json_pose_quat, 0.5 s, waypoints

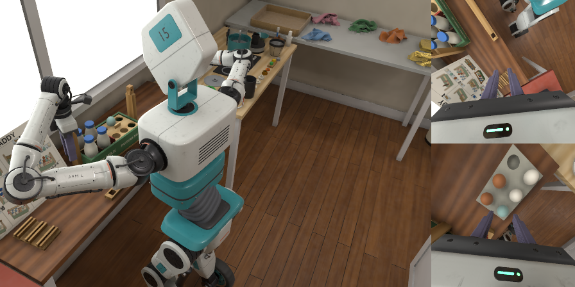R 451 -445 96, 0 0 -100, -79 -62 0, 56. L 310 290 323, 0 0 -100, -96 28 0, 26. Base. Camera -592 800 1184, 42 -64 -64, -81 -59 6
{"right": {"position": [0.451, -0.445, 0.096], "rotation": [0.000, 0.900, -0.437, 0.002], "gripper": 0.056}, "left": {"position": [0.310, 0.290, 0.323], "rotation": [0.001, -0.602, 0.799, 0.000], "gripper": 0.026}, "base": [0.000, 0.000, 0.000]}

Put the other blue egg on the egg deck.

{"right": {"position": [0.451, -0.445, 0.041], "rotation": [-0.002, 0.900, -0.437, -0.002]}}
